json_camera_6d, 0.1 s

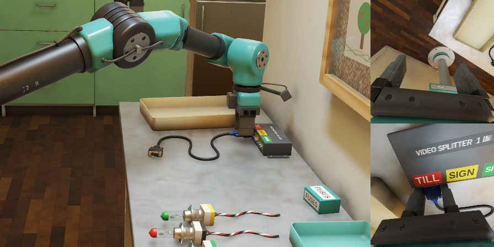R 152 12 1597, -4 95 32, 13 32 -94, 33. L -165 -308 1783, -5 95 32, 49 30 -82, 94. Camera 545, 5 -95 -32
{"right": {"position": [0.152, 0.012, 1.597], "rotation": [0.991, -0.007, 0.135, 0.130, 0.321, -0.938], "gripper": 0.033}, "left": {"position": [-0.165, -0.308, 1.783], "rotation": [0.872, -0.118, 0.475, 0.488, 0.301, -0.819], "gripper": 0.094}}

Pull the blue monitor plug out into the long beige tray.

{"right": {"position": [0.150, 0.016, 1.598], "rotation": [0.990, 0.000, 0.141, 0.134, 0.323, -0.937], "gripper": 0.001}, "left": {"position": [-0.165, -0.308, 1.784], "rotation": [0.872, -0.118, 0.476, 0.488, 0.301, -0.819], "gripper": 0.094}}
